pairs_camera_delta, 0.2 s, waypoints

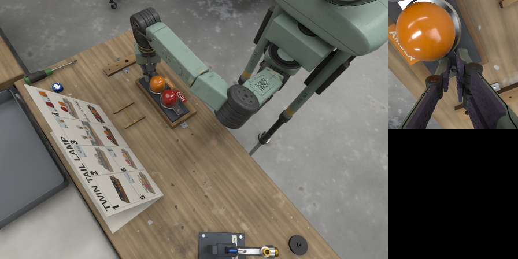R -171 -210 942, -12 41 90, -98 11 -18, 8. Camera 1714, 11 -42 -90

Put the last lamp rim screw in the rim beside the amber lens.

position x=-4 y=-1 z=+1 rotation rx=-5.3 ry=+18.6 rz=+39.8 grip=-8
